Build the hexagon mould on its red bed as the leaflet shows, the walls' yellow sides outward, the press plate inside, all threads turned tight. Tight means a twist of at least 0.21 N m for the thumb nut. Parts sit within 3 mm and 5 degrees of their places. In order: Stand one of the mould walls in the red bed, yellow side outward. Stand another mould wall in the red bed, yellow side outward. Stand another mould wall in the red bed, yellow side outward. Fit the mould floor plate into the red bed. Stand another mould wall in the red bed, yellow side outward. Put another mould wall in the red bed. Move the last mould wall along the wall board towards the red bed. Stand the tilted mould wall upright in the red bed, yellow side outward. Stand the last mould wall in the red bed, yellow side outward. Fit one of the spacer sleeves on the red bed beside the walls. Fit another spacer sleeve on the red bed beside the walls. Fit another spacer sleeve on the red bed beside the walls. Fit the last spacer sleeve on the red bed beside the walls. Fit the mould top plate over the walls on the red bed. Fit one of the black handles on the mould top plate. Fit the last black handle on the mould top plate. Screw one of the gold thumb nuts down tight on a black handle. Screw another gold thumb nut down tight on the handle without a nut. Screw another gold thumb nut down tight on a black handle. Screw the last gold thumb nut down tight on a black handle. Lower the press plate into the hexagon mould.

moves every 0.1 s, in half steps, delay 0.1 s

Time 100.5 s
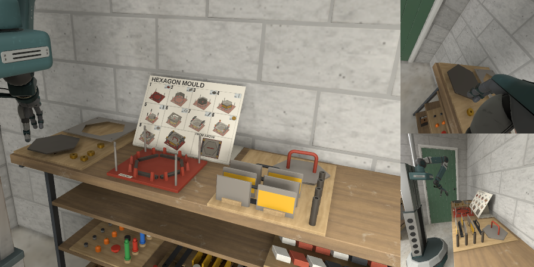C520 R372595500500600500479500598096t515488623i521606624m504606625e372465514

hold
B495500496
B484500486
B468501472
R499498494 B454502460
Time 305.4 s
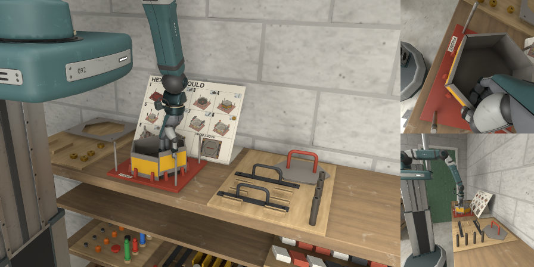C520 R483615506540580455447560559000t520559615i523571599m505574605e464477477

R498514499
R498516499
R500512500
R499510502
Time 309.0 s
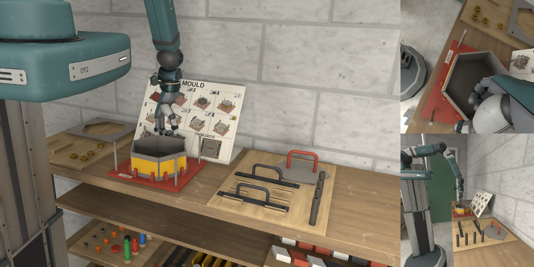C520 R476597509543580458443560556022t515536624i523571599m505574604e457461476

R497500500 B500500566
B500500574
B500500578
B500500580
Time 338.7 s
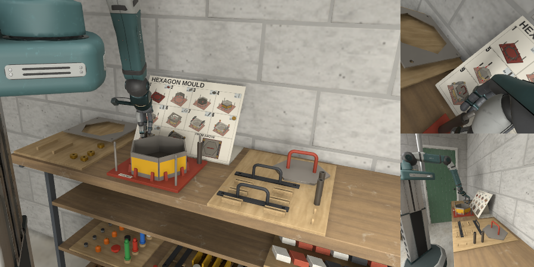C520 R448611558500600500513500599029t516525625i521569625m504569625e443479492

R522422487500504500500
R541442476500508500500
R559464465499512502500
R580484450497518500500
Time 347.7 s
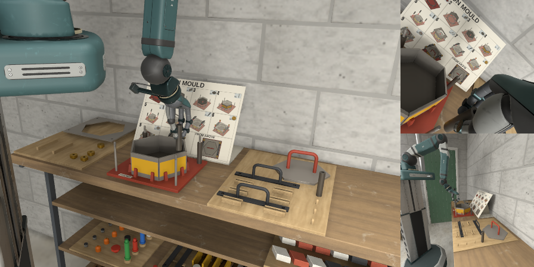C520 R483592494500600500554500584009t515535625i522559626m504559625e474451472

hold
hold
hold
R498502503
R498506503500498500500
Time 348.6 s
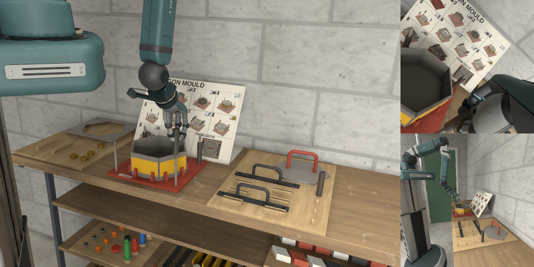C520 R482595495500600500553500585009t515535625i522559626m504559625e473454474

R501514498
R501518498
R500530497
R500542497
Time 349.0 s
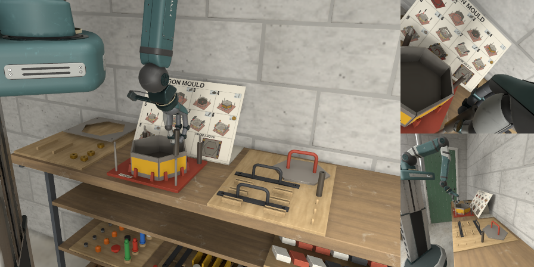C520 R482597495500600500553500585008t517536624i522559626m504558625e474458475

R500554497
R498564496
R498564499
R500562500
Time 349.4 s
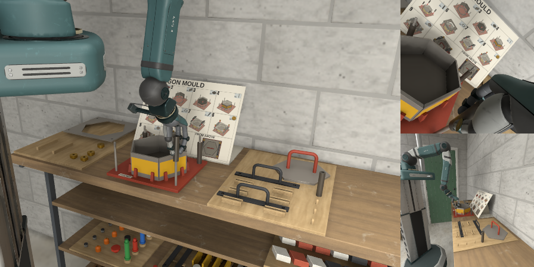C520 R482608494500600500553500585008t517536624i522559626m504558625e476470478

R499556502
R499550502
R500536500
R500524500
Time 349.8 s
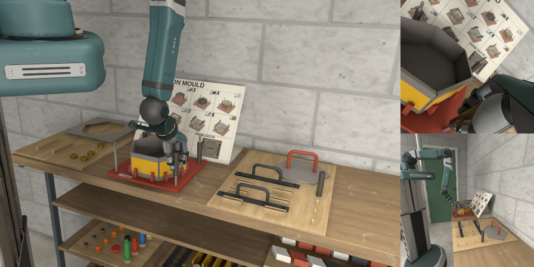C520 R482620494500600500553500585008t517535624i522559625m504558625e477481480

Rt500511497
hold
hold
R500500500t500506499i499496499m500498500
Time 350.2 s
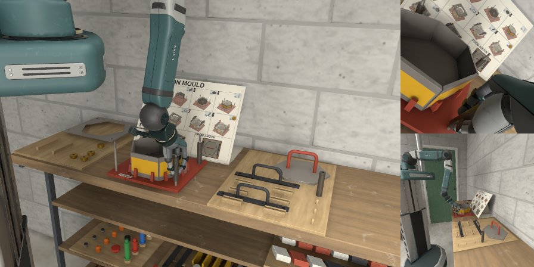C520 R482622494500600500553500585009t516535625i522558625m504558625e477482480

Rt501500500i500501500m500499500
Rt500498500i500502500m500502500
Rt500496500i500504500m500505500
Rt500491499i500510500m500511500
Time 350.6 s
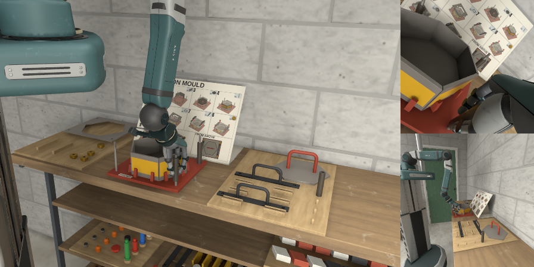C520 R482622494500600500553500585013t516533625i522560626m504560625e477482480

Rt500491499i500508500m500510500
Rt499494499i499505500m500505500
Rt499498500
hold
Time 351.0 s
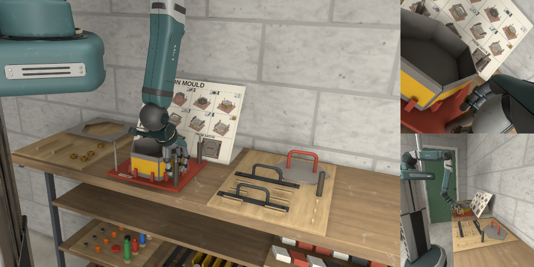C520 R482622494500600500553500585030t515524624i521569626m504569625e477482480

hold
R500492500
R500476500
R501454498
R501430498
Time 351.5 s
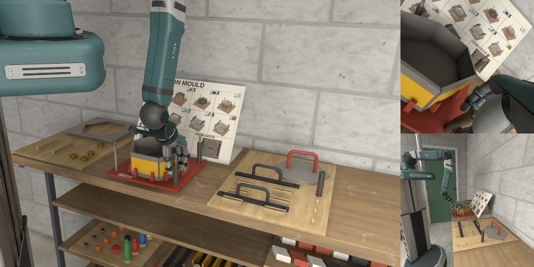C520 R482619494500600500553500585030t515524625i521569626m504569625e477477479

R506418499500502500500
R516418499
R532432497498506499500
R555452497498510499500
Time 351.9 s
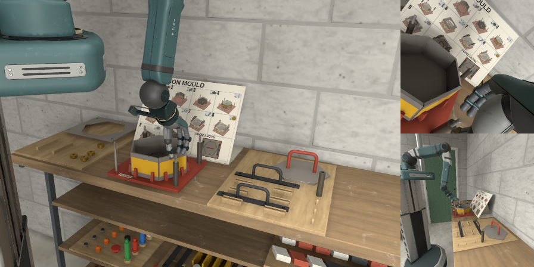C520 R484603494501600500554499584030t515524625i521569626m504569625e477461475

R576474495497512498500
R598490494497516498500
R611498489497518498500
R617500488497518498500
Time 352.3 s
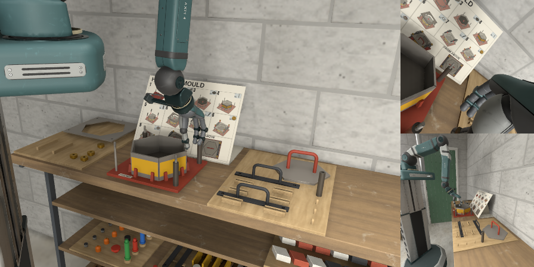C520 R500598493502600498562500579030t515524625i521569626m504569625e485457467

R618498489498518496500
R618498489500518497500
R617500488498518499500
R618500487498518499500
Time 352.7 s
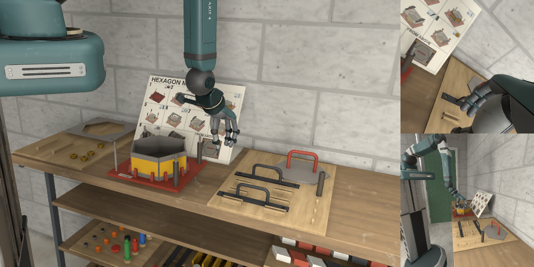C520 R524598492503600497571500570030t515524625i521569626m504569625e493459459

R618498487501518498500
R617498488501516498500
R617500488500516500500
R617500488502516501500
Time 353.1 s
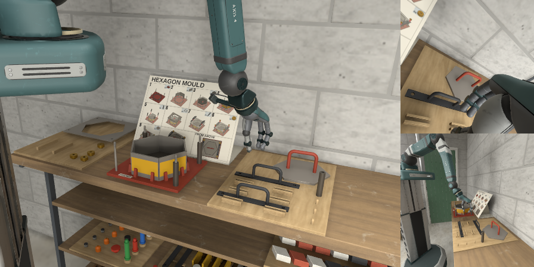C520 R548598490502600496579501561030t515524625i521569626m504569625e500464452

R615500487503516500500
R616498490503516500500
R614498489503516500500
R613500490504516501500
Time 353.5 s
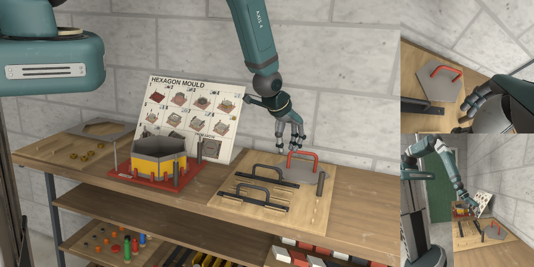C520 R571598488501600497586501551030t515524625i521569626m504569625e506473447

R601508489503514500500
R582520492503510500500
R558534493503508500500
R536544495
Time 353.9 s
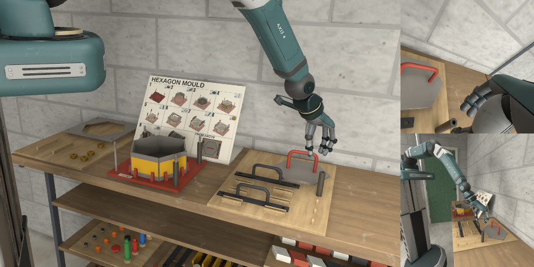C520 R590601486499600499590501543030t515524625i521569626m504569625e510487444

R520546497501502498500
R508540499
R501528498
R500514500501500498500
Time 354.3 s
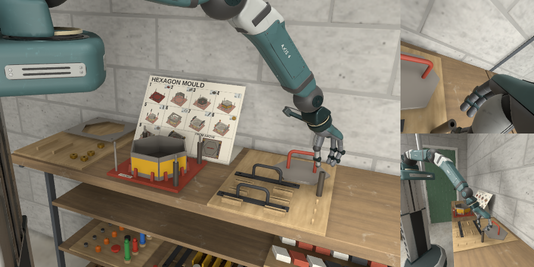C520 R594609486499600499591501542030t515524625i521569626m504569625e510498443

hold
hold
hold
R498514499
R497528500
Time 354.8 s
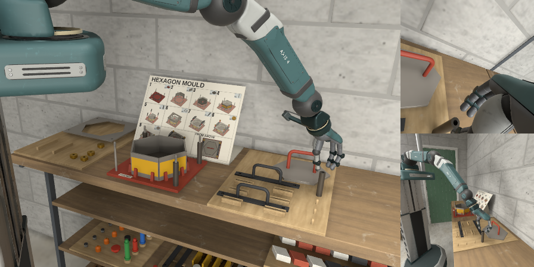C520 R594610486500600500591500542030t515524625i521569626m504569625e509499443

R497544500
R499548502
R500546500
R500534500
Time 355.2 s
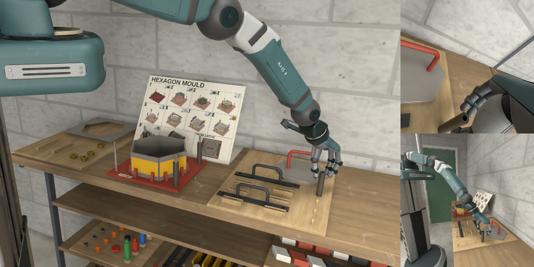C520 R593619486500600500591501542030t515524625i521569626m504569625e507511442

R500520500
R500508500
hold
hold
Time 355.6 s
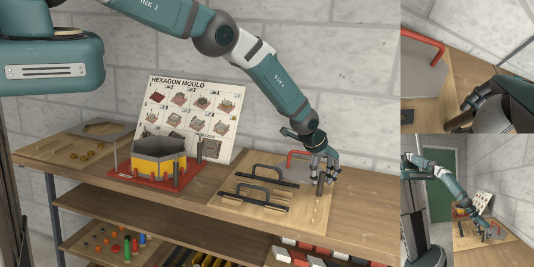C520 R593623486500600500591500542030t515524625i521569626m504569625e506515442

Rt500506500i500494500m500495500
hold
Rt500506500i500494500m500495500
Rt500505500i500494500m500495500
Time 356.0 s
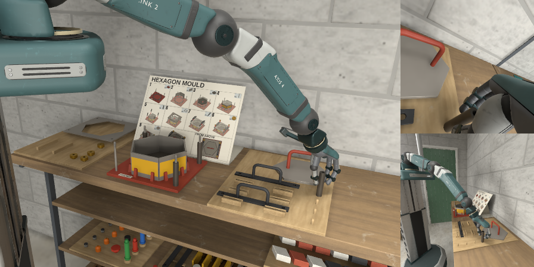C520 R593623486500600500591500542019t515530625i521563626m504564625e506515442

Rt500504500i500494500m500495500
Rt500505500i500494500m500495500
Rt500500499i500499499m500495500
Rt500500499m500495500
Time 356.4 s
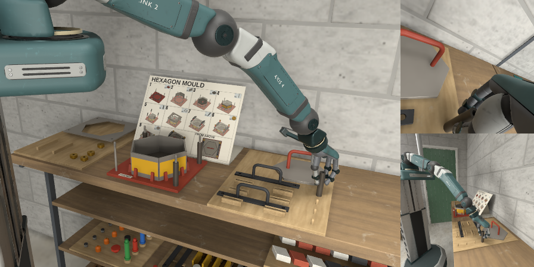C520 R593622486500600500591500542012t515532625i521560626m504558626e506515442

Rt500503499i500497499m500499500
Rt500508499i500494499m500500499
Rt501511498i500492499m500500499
Ri499492498m500498499
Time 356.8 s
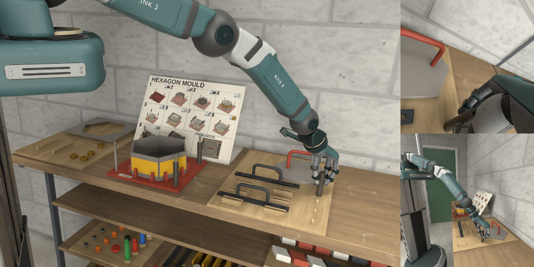C520 R593623486500600500591500542011t515533625i522559626m504558625e506515442

R501496498
R501484498m500497499
R500466500
R501444498
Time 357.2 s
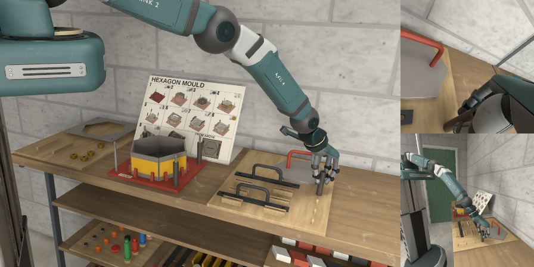C520 R593620486500600500591500542010t515533625i521558626m504557625e508510442

R501426498
R501408498t502511497i500492497
R498400503t502512497i499491497
R490404503500498500500t502512496m500497498
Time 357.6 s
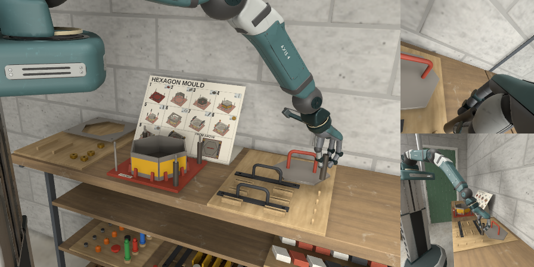C520 R594602486500600500591499542009t515533625i521558626m504557625e510490443

R478418506499496502500
R460442510497492500500
R441464518497490500500i500491497
R417484523496486499500
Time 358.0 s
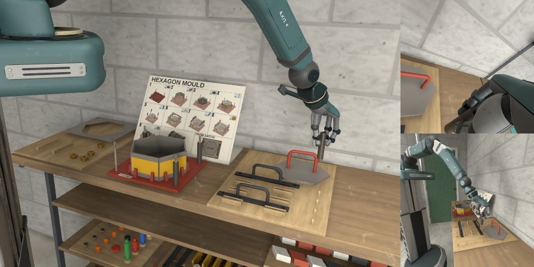C520 R586590488501600499589499546009t515534624i521558626m504558625e507473445

R400492530496482499500
R391498531496480499500
R387500533496480499500
R389500531496480499500
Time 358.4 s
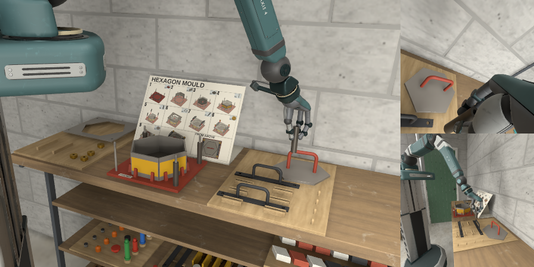C520 R565589493503600497582500557009t515534624i522558626m504557625e501462450

R389500531497480500500
R387500533497478500500
R387500533498478499500
R386500534498478499500
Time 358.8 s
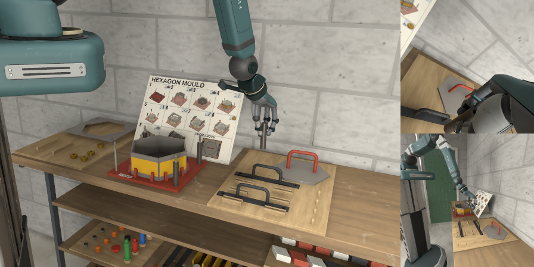C520 R543589499505600495572500569009t515534624i522558626m504557625e494456457

R386500534499478502500
R385500533499478502500
R386498531500478500500
R386500531502478501500
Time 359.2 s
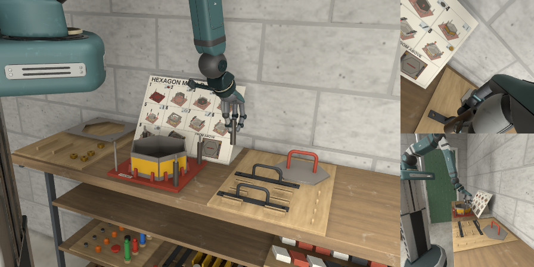C520 R520589505506600496561500580009t515534624i522558626m504557625e485452464

R387500533500478503500
R386500534500478503500
R385500533500478503500
R384500530500478503500
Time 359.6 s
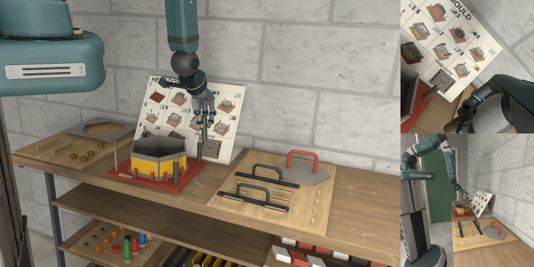C520 R497589512506600497547500588009t515534624i522558626m504557625e474450471

R386500531502478504500
R386498531502478504500
R384498527502476504500
R383498525502476504500
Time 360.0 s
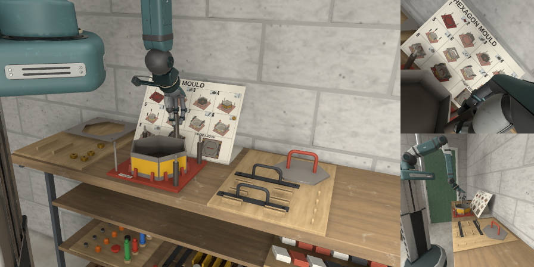C520 R475589518504600498533500594009t515534624i522558626m504557625e461449477

R382500521502476504500t502510497i499490496
R381500515502476504500
R382500506500476503500
R385500496499478504500
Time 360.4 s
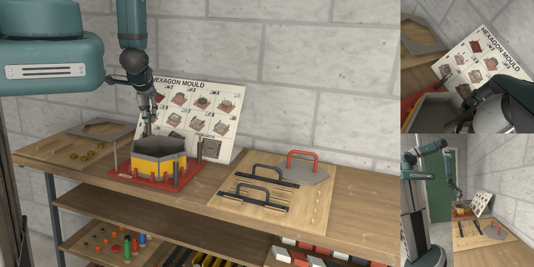C520 R452589521503600500516500599009t515534624i522557626m504557625e447449481

R392500486499480504500
R407504480500482503500
R427510480500486503500
R452518487500492503500
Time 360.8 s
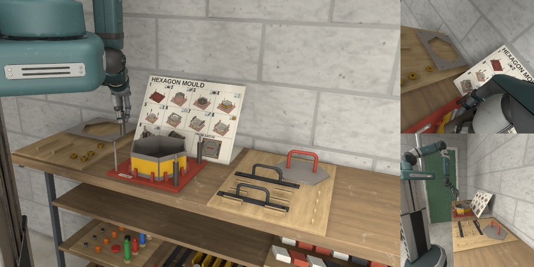C520 R433590517501600500503500600009t515534624i522557626m504557625e436449483

R475520493502496501500
R490514497500498500500
hold
hold
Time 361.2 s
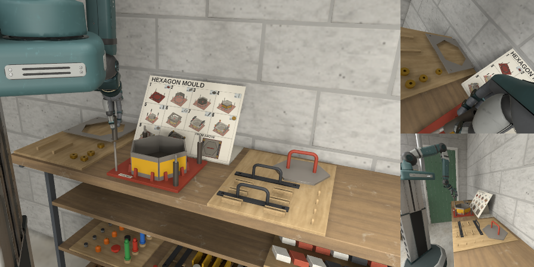C520 R430593517500600500501500600009t515534624i522557626m504557625e433452484

hold
R498506503
R498510506
R498510503500500500500
